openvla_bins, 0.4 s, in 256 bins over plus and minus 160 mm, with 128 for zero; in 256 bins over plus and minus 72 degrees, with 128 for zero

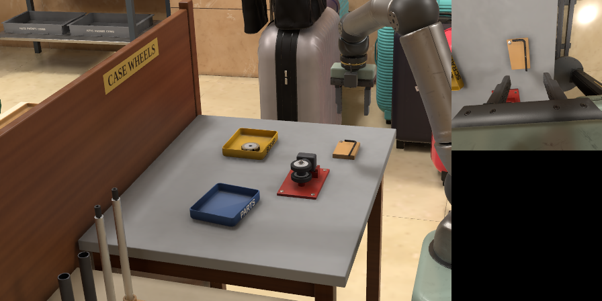R 336 -109 1988, 6 91 42, 94 8 -32, 60. Base. Camera 885, -6 -91 -42

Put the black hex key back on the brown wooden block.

done
